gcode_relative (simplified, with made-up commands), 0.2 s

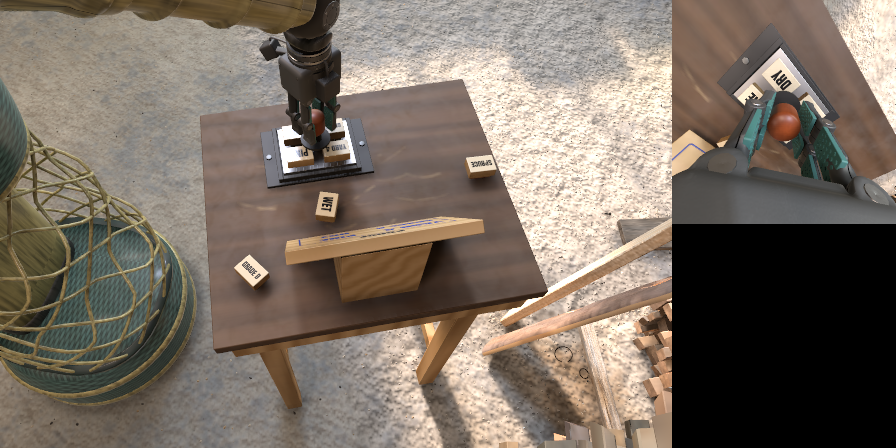R 695 137 81, -1 0 -100, 61 80 -1, 33. Base. Camera 842 -423 753, -10 48 -87, 98 18 -1

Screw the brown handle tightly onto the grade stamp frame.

G91 G1 X-0.4 Y0.1 Z-0.4 A0.1 B-0.3 C-25.7 S24.3
